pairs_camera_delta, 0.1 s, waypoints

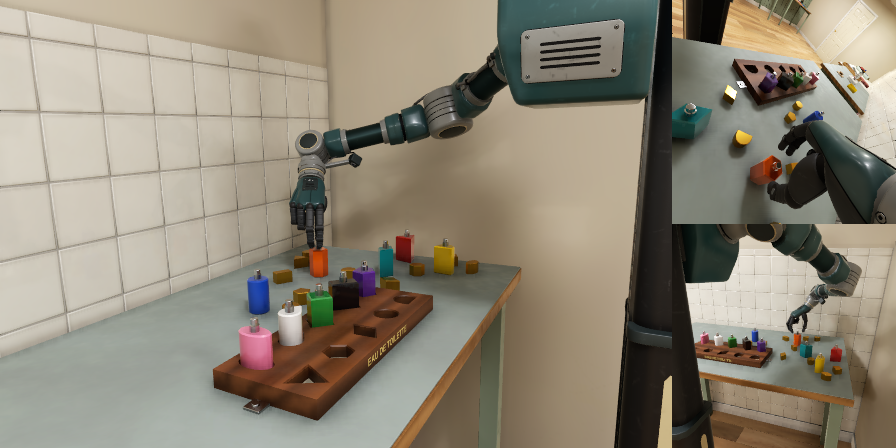R -43 33 1091, 2 98 18, -6 18 -98, 47, tips 15 16 124, 24 78 125, 6 78 125, -10 40 66, -21 39 59. Base. Camera 316, -3 -98 -18

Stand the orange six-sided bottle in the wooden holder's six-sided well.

position x=+1 y=+25 z=+5 rotation rx=+0.0 ry=-0.7 rz=+0.4 grip=-3 thumb thumb_x=+0 thumb_y=+3 thumb_z=+0 index index_x=+0 index_y=-2 index_z=+0 middle middle_x=+0 middle_y=-2 middle_z=+0 ring ring_x=+0 ring_y=+0 ring_z=+0 little little_x=-1 little_y=+1 little_z=+0 | base forward=+0 left=+0 turn_left=+0.0
